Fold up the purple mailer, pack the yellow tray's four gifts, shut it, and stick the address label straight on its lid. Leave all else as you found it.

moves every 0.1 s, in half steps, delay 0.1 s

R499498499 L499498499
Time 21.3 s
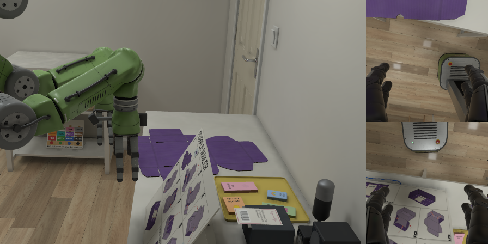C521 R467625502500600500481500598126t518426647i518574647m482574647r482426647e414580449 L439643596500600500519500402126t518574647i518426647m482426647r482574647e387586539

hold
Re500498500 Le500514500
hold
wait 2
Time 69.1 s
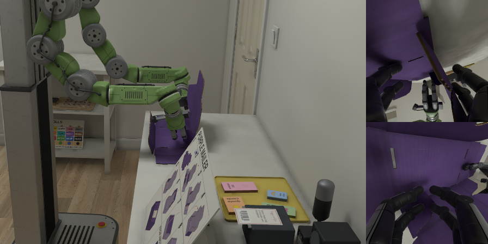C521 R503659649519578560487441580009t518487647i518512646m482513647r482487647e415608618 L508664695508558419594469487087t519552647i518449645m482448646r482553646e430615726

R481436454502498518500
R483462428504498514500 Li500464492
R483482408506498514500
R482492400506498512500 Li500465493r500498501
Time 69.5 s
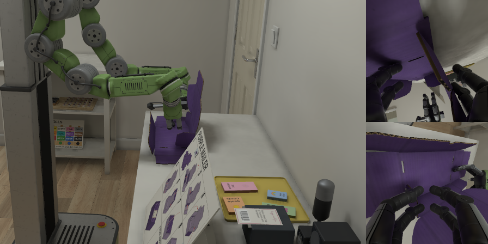C521 R498647638510578562494439579009t518487647i518512647m482513647r482487647e417602617 L508664695508558419594469487087t519552647i518449645m482448646r482552646e430615726

R474500400508498512500 Li500466493
R463508405508498512500 Li500466494r500497501
R447514413512498512500 Li500467494
R441518429514500510500
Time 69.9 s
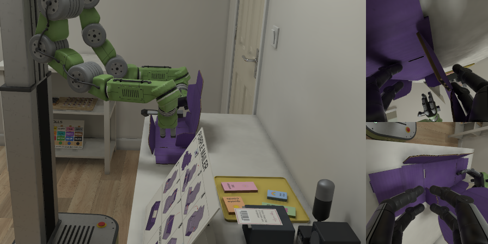C521 R492647618504574567498433574009t518487647i518512646m482513647r482487647e420598610 L508664695507558419594469487086t519552647i518450645m482448646r482552647e430615726

R461514459508500506500 Li500467494
R486506486 Li500468494
hold
Li500468495
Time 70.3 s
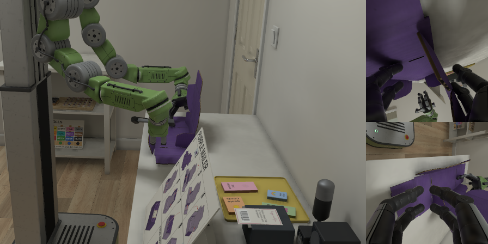C521 R485649610502571571501429571009t518487647i518512647m482513647r482487647e420597607 L508664695507558419594469486086t519552647i518450645m482448646r482552647e430615726

Lr500498500
Li500469495
hold
R502502502
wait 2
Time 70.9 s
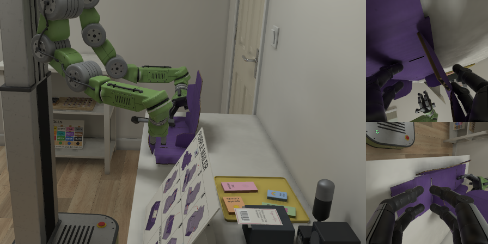C521 R485650610501571571501429571009t518487647i518512647m482513647r482487647e420597607 L508663695507558419594469486086t519552647i518451646m482448646r482552647e430615726

R496504502
R468528501500494500500 Lr500498499
R440554503500490498500e466530517 Le484506496
R432560513502492488500e474522512 Le482516496
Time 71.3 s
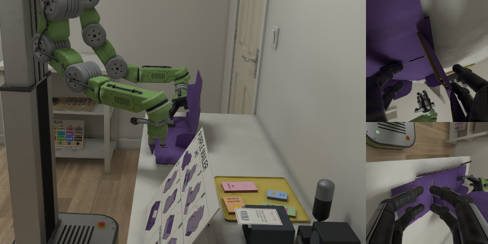C521 R483652610500571571500429571009t518487647i518512647m482513647r482487647e419598608 L508663695507558419594469486086t519552647i518450646m482448646r482552647e430615726

R442554525502498478500 Lr500498500
R457544547500500476500
R475534562500500480500
R511522558500500490500
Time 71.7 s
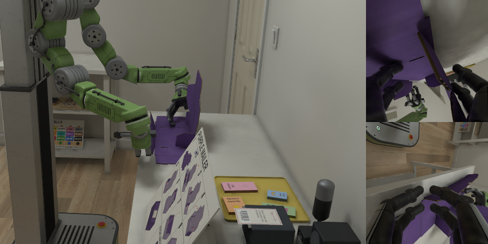C521 R471663616507570571488430570009t518487647i518512647m482513647r482487647e406603615 L508664695507558419594469486085t519552647i518451646m482448646r482552646e430616726

R543514551 Lr500498501
R571500541m500506503 Lr500498501
R577490539m500502501
R569484549498500500500
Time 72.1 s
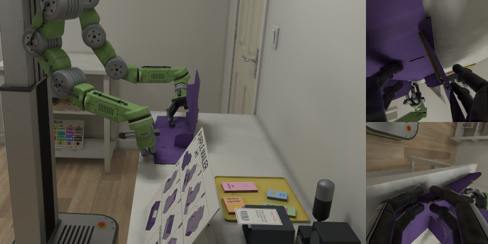C521 R478666626509570571485430570009t518487647i518512647m482512647r482487647e406606617 L508664695507558419594469486085t519552647i518451646m482448646r482551647e430616726

R551484565494502498500e510524506 Le484506496
R529486580490504498500e486526516 Lr500499500e484504496
R509494592488506498500i500510506
R490504594488506498500t498504499i500517508r500513497 Lr500500501
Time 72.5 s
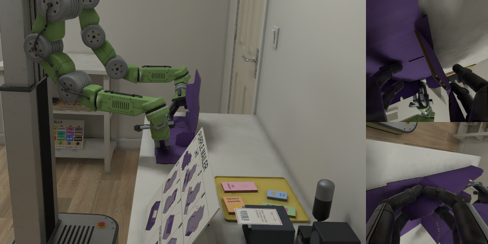C521 R488663636509574567485434574000t520484647i518500640m482513647r482476649e409609617 L508663696506560420594469484087t519552647i518449645m482448646r482551647e431616727

R475514586492508496500i500524512r500521496 Li500475497r500501500
R481516568498508496500t496510498i500530514r500528494 Li500480499
R510500496502500500500t496511498i500535515r500533493 L500502500498498500500i500486502
Rt495513498i500540516r500536491 Li500490503
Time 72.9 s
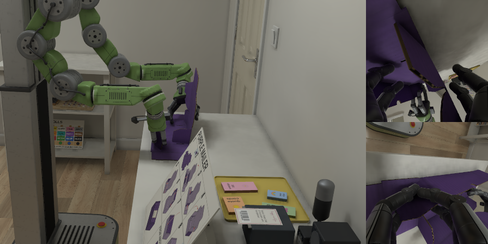C521 R483663645509581558484443581000t521480648i518492636m482513647r482467650e402608619 L509663699504564423592468478099t519552647i518437641m482448646r482551647e433614728

Rt497507498i500537510r500527490 L504506494i500496502
R500500506t500499500r500513494 L494508494i500502502
Rt501496501i500499499r500493503 Li500506503r500500499
Rt501496501i500483496m500498499r500486506 Li500509503
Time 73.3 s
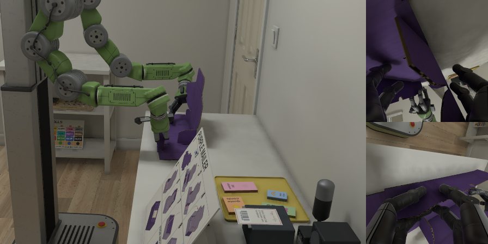C521 R486663644507580560484442579026t517491646i518533652m482514648r482503640e405608619 L510662700503563423593470479105t519552647i518431645m482448646r482552647e434614728

Rt501497501i500478495r500486506 Li500511502r500501500
Ri500481494 Li500513502
Ri500487495 Li500515502
Ri500491497 Li500516502r500499500
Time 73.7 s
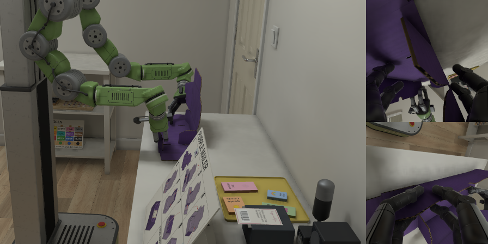C521 R486662644508579560484441579011t518487647i518514647m482513647r482489646e405608619 L509663700503563423593470480100t519552647i518436646m482448646r482553646e433614728

Ri500495498r500499500 Li500517501
Ri500498500 Li500516501r500498500
Rt500501500i500504502 Li500515501r500497501
Ri500506503 Li500506500r500497501
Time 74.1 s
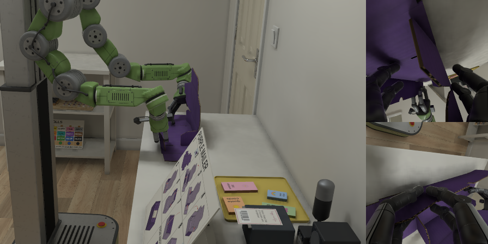C521 R486662643508579560484441579003t519487647i518506644m482513647r482488647e405608619 L509663699504563423593470480087t519552647i518449647m482448646r482553646e433614728

Ri500507502
Li500497500
Ri500504501 Li500494500
Ri500503501 Li500493500
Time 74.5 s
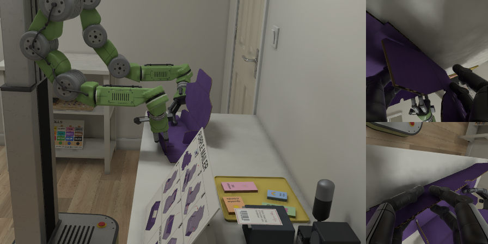C521 R486662643508579560484441579008t519488647i518512646m482513647r482487647e405608619 L509663699505563422593468480081t519552647i518455647m482448646r482551647e432615727

Li500493499
Li500493499r500501499
R498494498e504486500 Li500493499e504484500
R496474492 Li500493499
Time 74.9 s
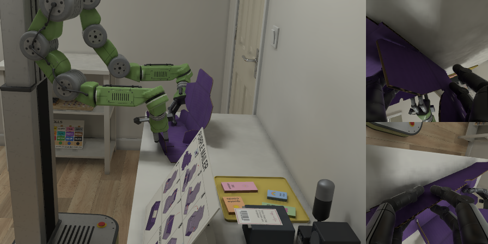C521 R486662643508579560484441579010t519488647i518514647m482513647r482487647e405608619 L509663699505562422593468480085t519552647i518452647m482448646r482551647e432615728

R496456484 Li500493500
R496450478i500500499 Li500494500r500501500
R498452470502498502500i500499500 L494504500502498500500
R503460448504490508500i500498500 L486506500500492498500i500493500
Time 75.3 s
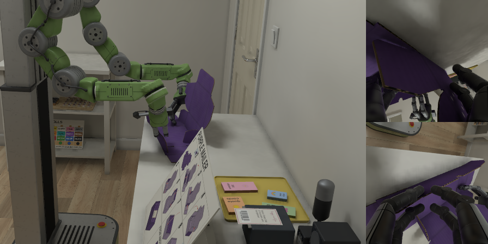C521 R485655641509579560484441580010t519488647i518514647m482513647r482487647e404604619 L509663699505562422593468480087t519552647i518449646m482448646r482552646e433612728

R507472424508482512500 L478510498498484498500
R511484408512480514500 L474514496498482498500
R509502406512482516500 L472518496496482496500i500491499
R503528410512488514500 L472522494494480496500i500488499
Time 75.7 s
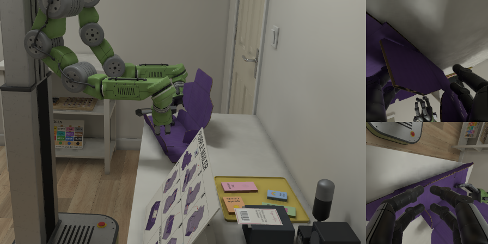C521 R486648626497576565481436574009t519488647i518513647m482513647r482487647e416599613 L507663700512562422594468489084t519552647i518453647m482448646r482552646e426615726

R497544426508496510500 L470524494494480496500i500485499
R495530460504500506500 L468526492494480496500i500481500
R496510488 L470526492494482498500i500476500
Li500471500
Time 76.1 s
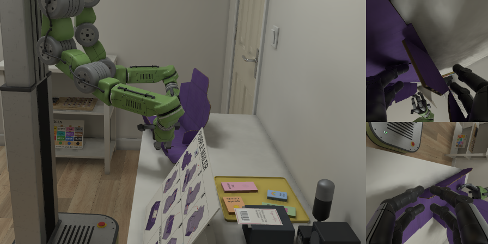C521 R486654611488570571482429568008t519488647i518512647m482513647r482487647e427597604 L503664700524559423594466504074t519552647i518462645m482448646r482552646e416618724

R500500502 Li500466500r500500501
Li500463499
L488524494i500460497
Li500459496
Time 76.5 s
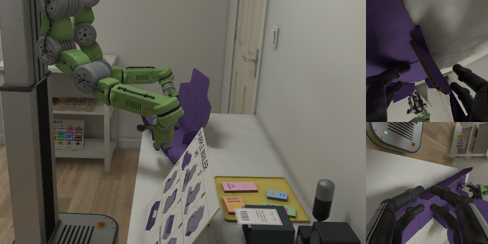C521 R486655611488570570482429568008t519488647i518512647m482513647r482487647e427597604 L502664700528557423594466508074t519553647i518463646m482448646r482553647e413618723

L486526492500500498500i500458495
Li500456494
Li500455493
Li500454492r500500499
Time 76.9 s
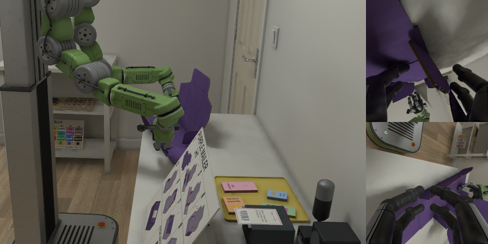C521 R486655611488570570482429568008t519488647i518512647m482513647r482487647e427597605 L502664700528557423593465509075t519552647i518462646m482448646r482552647e413618723

Li500452491
Li500451490r500500499
Li500450489
Li500449488
